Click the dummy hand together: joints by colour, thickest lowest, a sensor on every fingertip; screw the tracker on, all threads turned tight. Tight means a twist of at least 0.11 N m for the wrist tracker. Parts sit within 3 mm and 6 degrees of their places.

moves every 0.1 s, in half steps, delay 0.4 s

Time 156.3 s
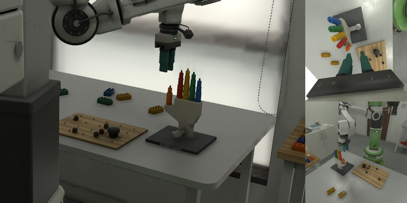C517 R513600670500600500444500417027e535518592

R417568515500496500500e476548556
R419572514500496500500e471552557
R423574513500496500500e469552554
R428576512501496502500e466554550
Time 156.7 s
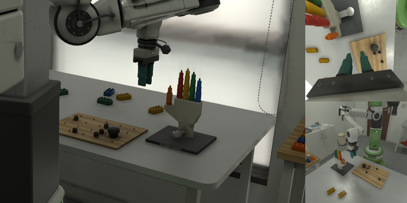C517 R495614674500600500447500415027e532527603

R435574511501496502500
R445566508
R459554507500498500500
R471540505
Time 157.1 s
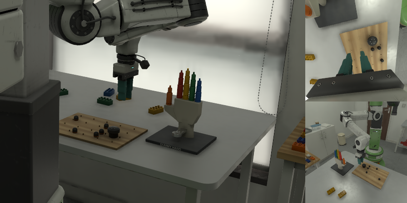C517 R479629677500600499449500414027e525538615

R483524504
R490510500
hold
hold
